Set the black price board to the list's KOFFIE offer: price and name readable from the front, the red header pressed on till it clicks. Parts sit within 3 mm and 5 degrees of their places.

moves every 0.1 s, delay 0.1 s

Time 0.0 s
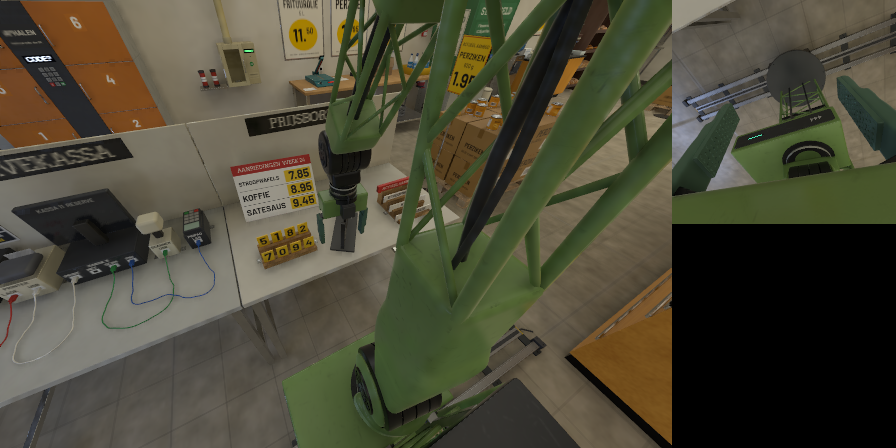C544 R504615362500600500595500533104e528462293

hold
R500502500
R500508500e500508500
R500516500e500517499
R500523500e500522501
R500527500e498522506
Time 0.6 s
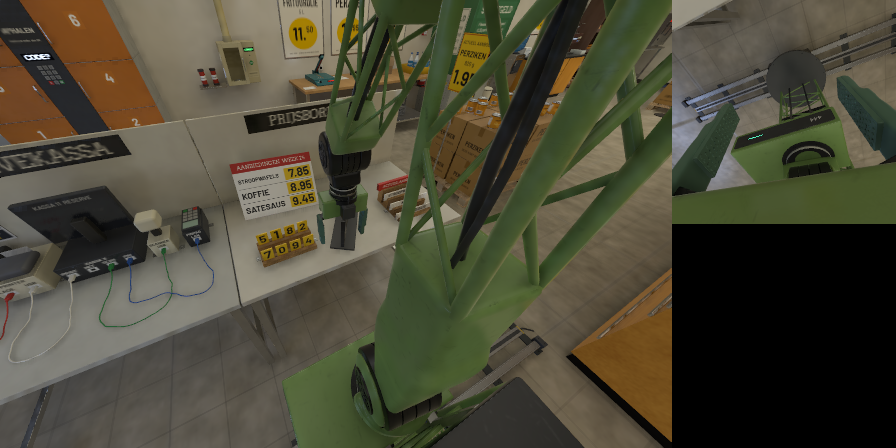C544 R504616362500600500595500533104e527461293

R500525500e499521504
R500520500e500521500
R500519499e500520499
R500520501e500520500
R500520501e500521500
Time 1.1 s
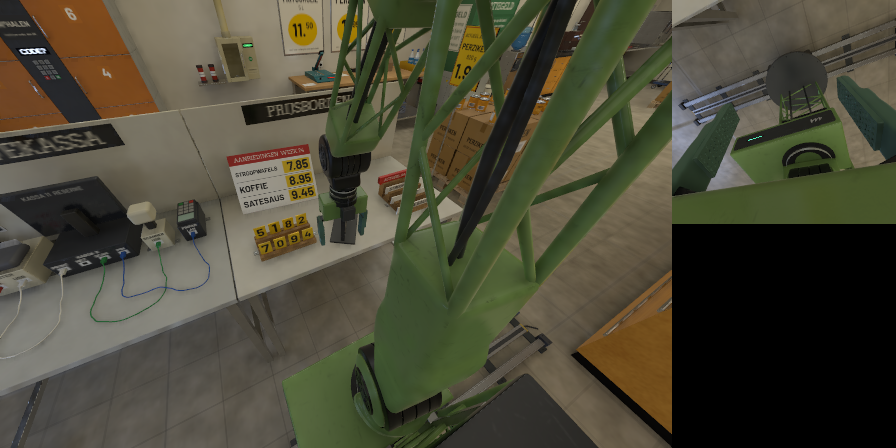C544 R504617362500600500595500533104e527461295

R500519500e501521498
R500516500e502521494
R500509500e502514493
hold
hold
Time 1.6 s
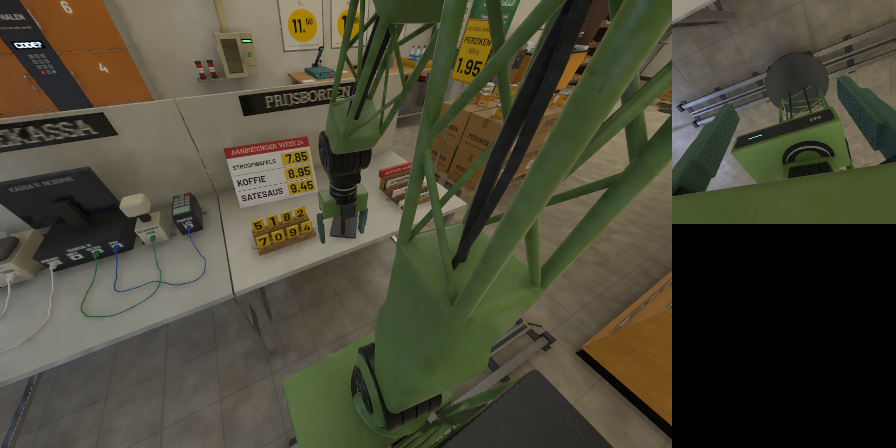C544 R504615362500600500595500533104e528462292

hold
hold
hold
B500494498
B500483495
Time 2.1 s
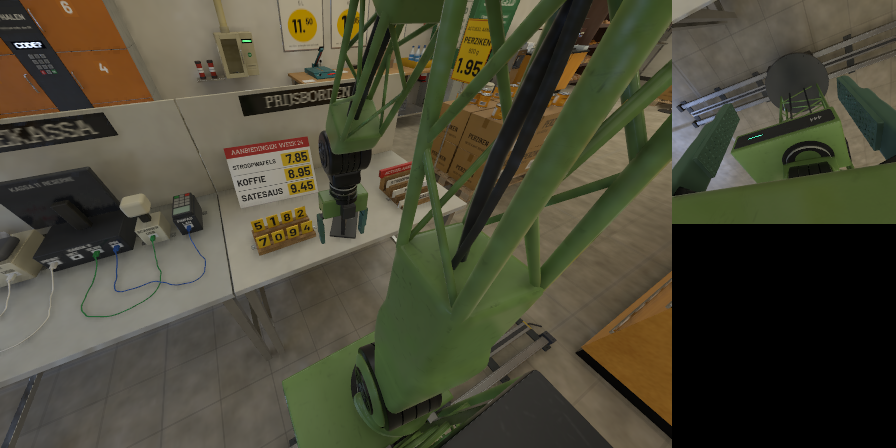C544 R505615362500600500595500533104e528462293

B500474493
R501500501 B500475493
B500486496
hold
hold
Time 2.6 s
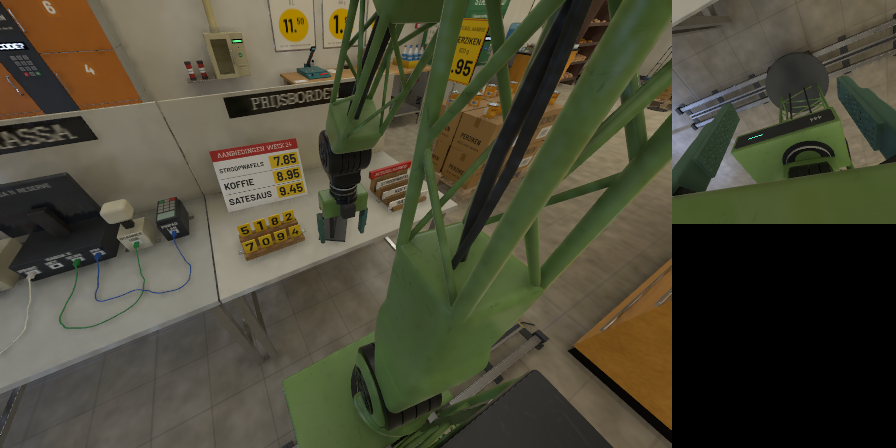C544 R504615362500600500595500533104e527462293

hold
hold
hold
R492502508500498500460
R484504517500495500460
R474507527500489500460
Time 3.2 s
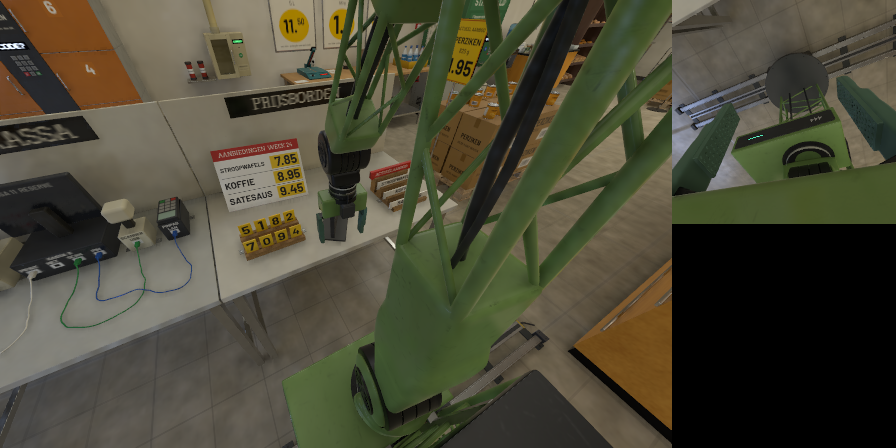C544 R502615365500600500594500535094e525463297

R468509533500482500460
R464510537500477500460
R462510539500475500464
R463510539500474501500
R462510539500474501500
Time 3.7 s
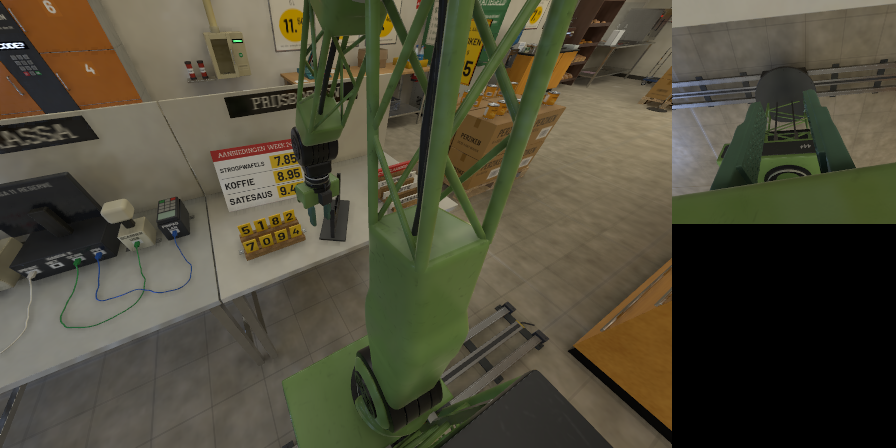C544 R486620381501600499578500563031e516466316

R462510539501475501500
R462510538501475501500
R463510539500475501500
R463510540500474500500
R463510539501474501500
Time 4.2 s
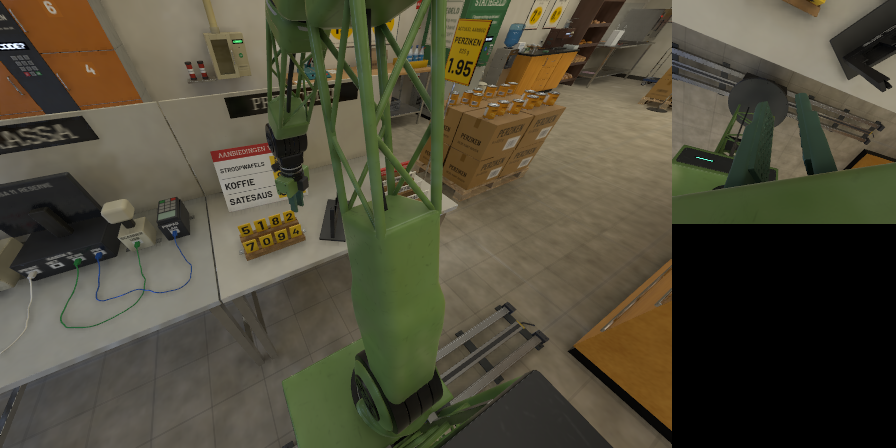C544 R466625401501600499540501592024e501473337

R462512538501475501500
R463516538501475501500
R464519537501475500500
R466524535500475500500
R469529532500475501500
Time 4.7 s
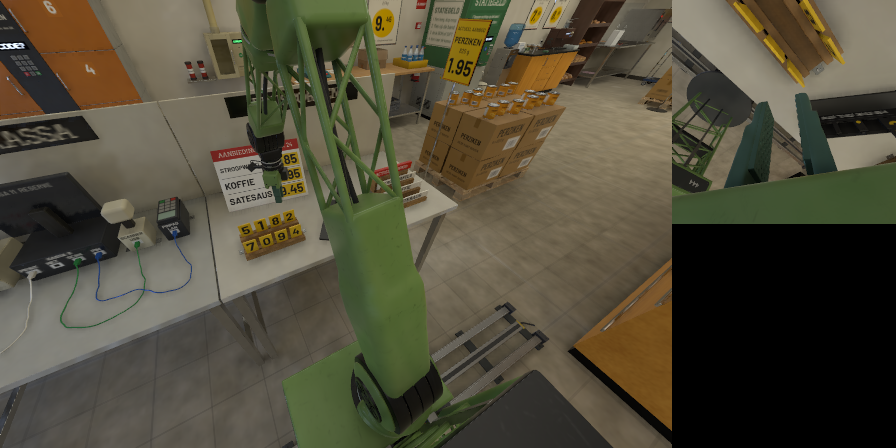C544 R444634424501600500489500599024e483487359

R475537527501476501500
R482540519501479501500
R489535511501487501500
R496526505500494501500
R499513501
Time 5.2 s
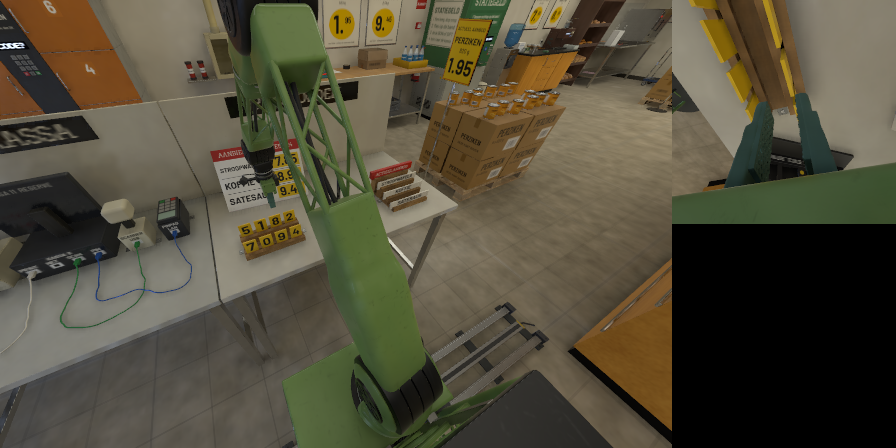C544 R434651434500600500456500590024e474499372

hold
R500500500501500500500
hold
hold
R499511500
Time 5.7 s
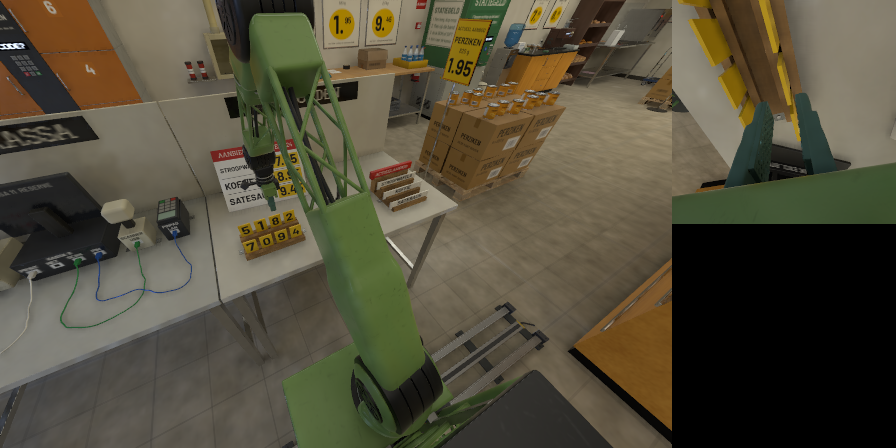C544 R433654435500600500454500589024e472500374

R498522500
R498529500
R499526500500501500500
R500523500
R500519500
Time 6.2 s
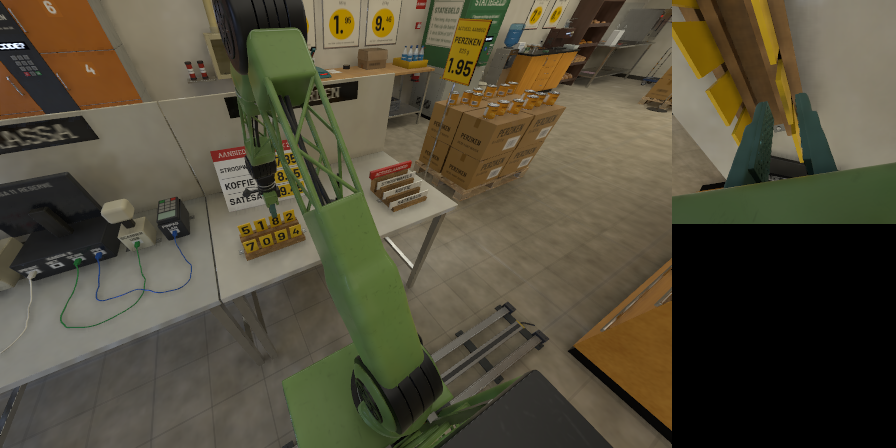C544 R433665435500600500455500589024e468506380

R500510499
R500503500
hold
R500500500500500500476
hold
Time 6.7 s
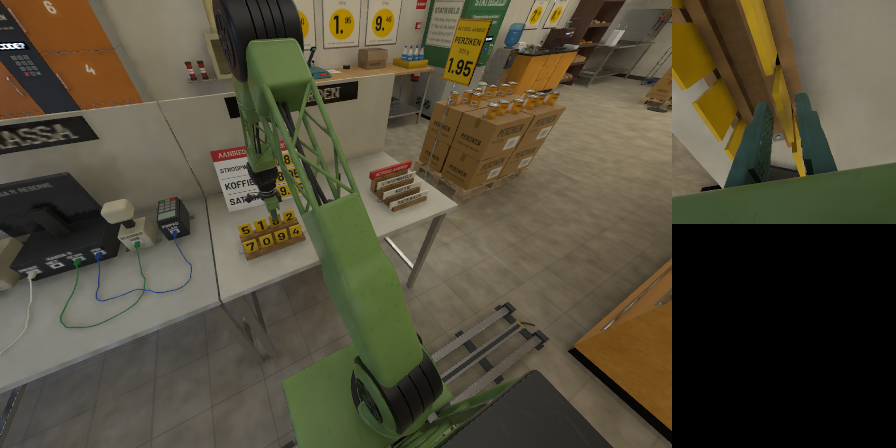C544 R433670435500600500455500589022e467509383

hold
hold
hold
hold
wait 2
R500490500
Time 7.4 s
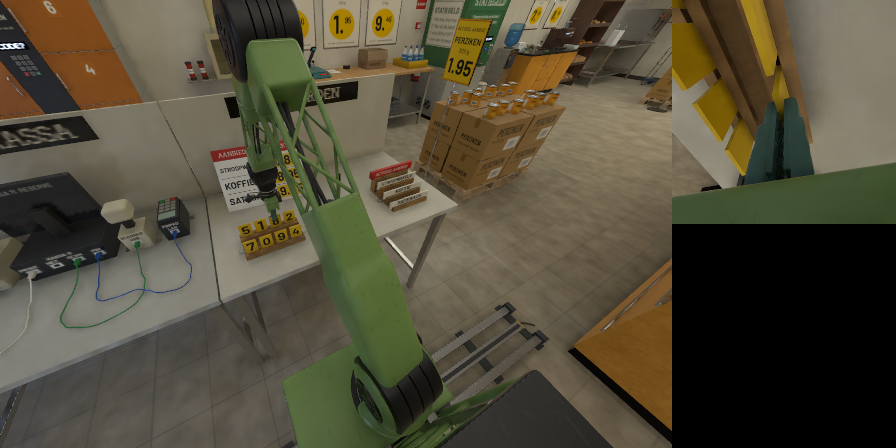C544 R433670435500600500455500589004e467509383

R500478500
R500464500500505500500
R500457500500512500500
R501451500500522500500
R503450501500530500500
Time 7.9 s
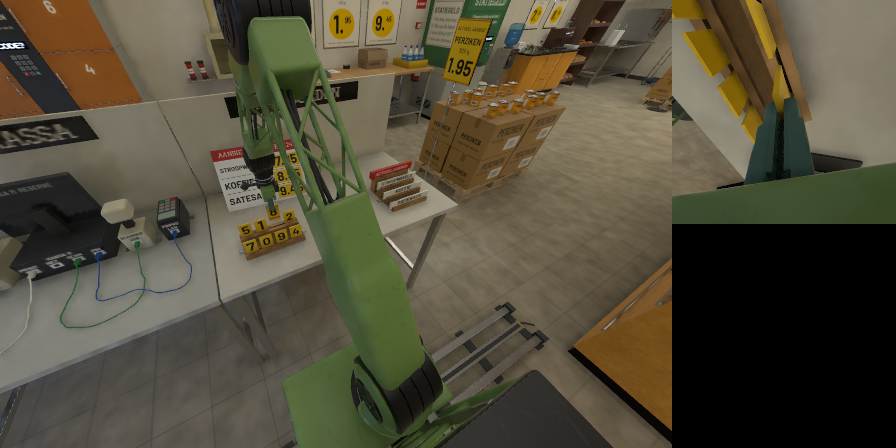C544 R433651435500600500472499596004e473499372

R510453505499533500500
R518457509499533500500
R529466513500534500500
R537476516500534499500
R543487520500534499500
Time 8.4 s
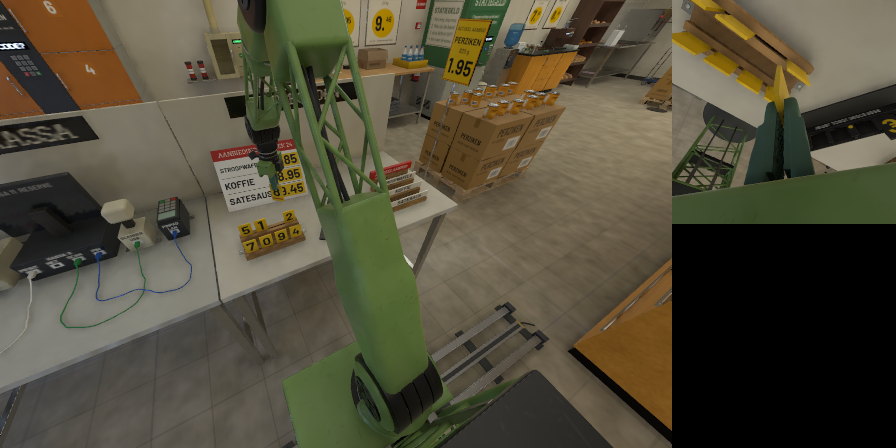C544 R443631439500600500528500596004e483490365

R545494521500533500500
R546498521500533500500
R546499521500534500500
R546500521500534500500
R546500520500534500500
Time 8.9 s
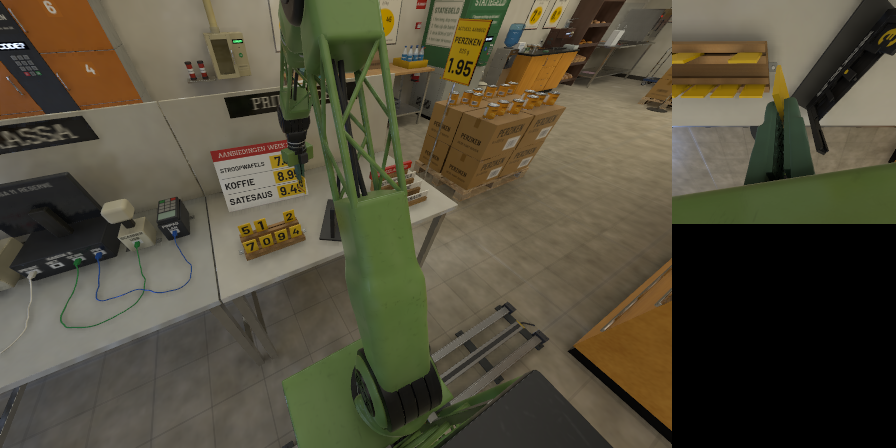C544 R467629450499600500579501561004e497489369

R546500520500533499500
R546501521500533499500
R546500521500533500500
R543500520500530500500
R535500516500520499500
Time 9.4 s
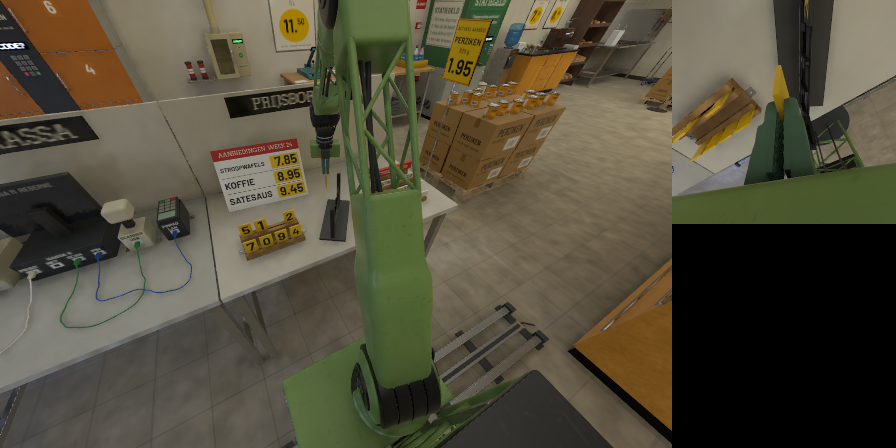C544 R494629462499600500600501498004e512491376

R525501511501510499500
R513500505
hold
hold
R500500500
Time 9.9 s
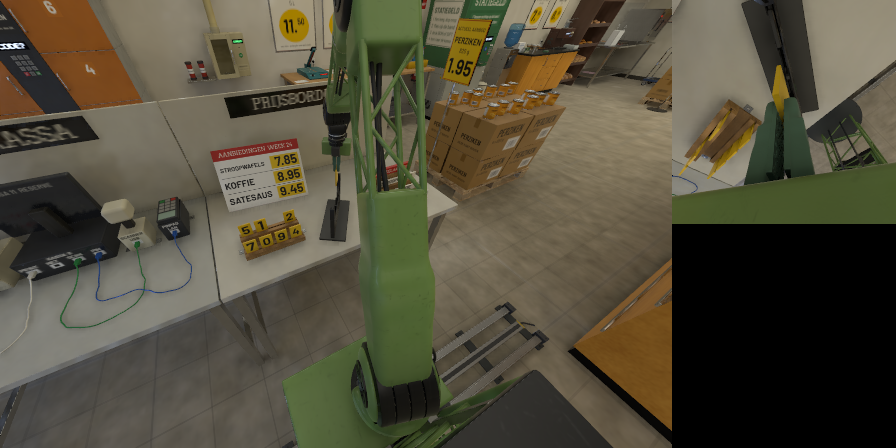C544 R501629465500600501599500489004e515491377

hold
hold
R499510501
R499522501
R500536502
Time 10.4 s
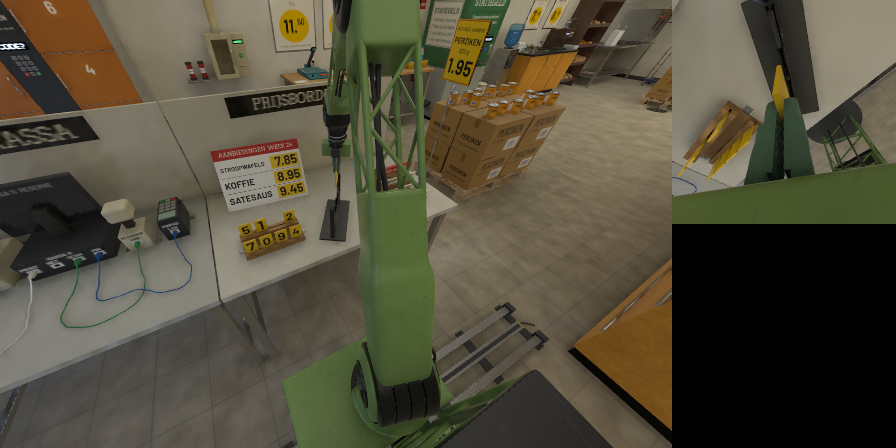C544 R500633466500600501599500489004e515493380

R500543501
R500543500
R499537500
R500527499500500500500
R500519500
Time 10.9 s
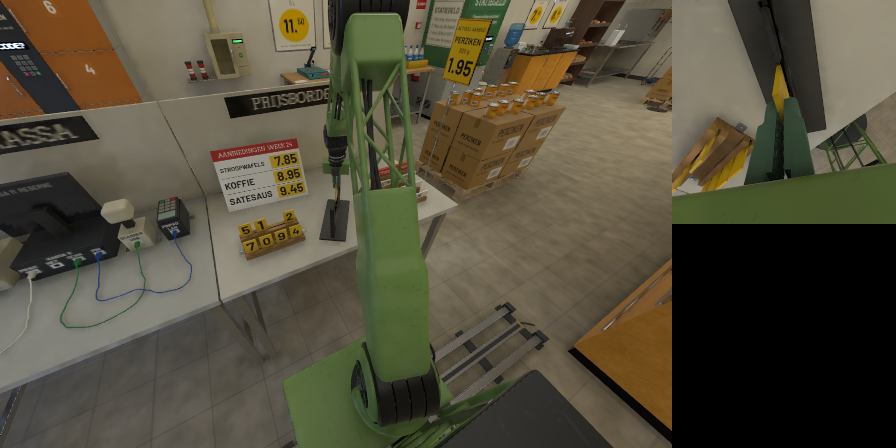C544 R500654466500600500599500489004e513502392

R500514500
R500513499
R500518500
R500522500
R500522500
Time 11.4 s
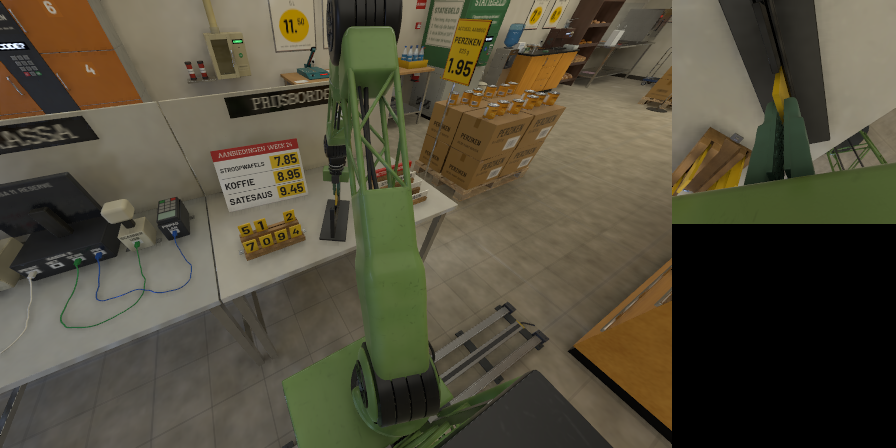C544 R501663466500600500599500489004e512507397

R500518500
R500511500
hold
hold
hold
